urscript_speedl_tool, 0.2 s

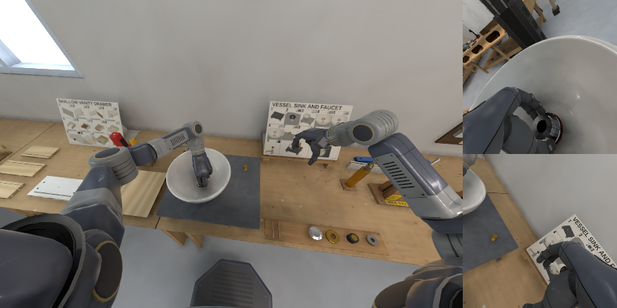R 266 436 375, 0 100 0, -36 0 93, 70, tips 15 4 125, 23 89 126, 6 89 125, -10 40 66, -21 39 60. L -140 629 383, 0 100 0, -31 0 95, 41, tips 18 -18 124, 23 -75 126, 5 -74 126, -10 -44 56, -23 -42 50. Base. Camera 1539, 0 76 65, 100 0 0

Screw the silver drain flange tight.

speedl(in_tool([0.000, 0.000, 0.000, 0.00, 0.00, 0.00]), a=5) # right
rq_move(70) # right
set_thumb([0.000, 0.000, 0.000]) # right
set_index([0.000, 0.000, 0.000]) # right
set_middle([0.000, 0.000, 0.000]) # right
set_ring([0.000, 0.000, 0.000]) # right
set_little([0.000, 0.000, 0.000]) # right
speedl(in_tool([-0.002, 0.004, 0.001, 0.00, 0.01, -1.48]), a=5) # left
rq_move(104) # left
set_thumb([-0.012, 0.024, 0.000]) # left
set_index([0.000, -0.024, 0.000]) # left
set_middle([0.005, -0.040, 0.000]) # left
set_ring([0.000, 0.005, 0.015]) # left
set_little([0.004, 0.010, 0.026]) # left
set_base([0.000, 0.000, 0.00])
